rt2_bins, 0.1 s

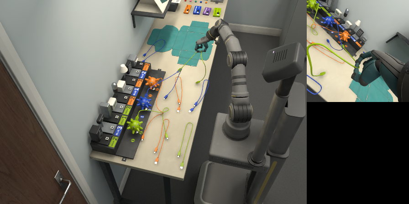R 343 -439 219, -1 9 -100, 100 6 0, 0, tips 16 32 90, 19 42 91, 5 37 53. Base. Camera 137 1012 1491, 23 -60 -77, -96 -28 -7

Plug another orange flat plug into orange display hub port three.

0 133 128 127 129 128 126 255 128 128 128 128 128 128 128 128 128 128 128 128
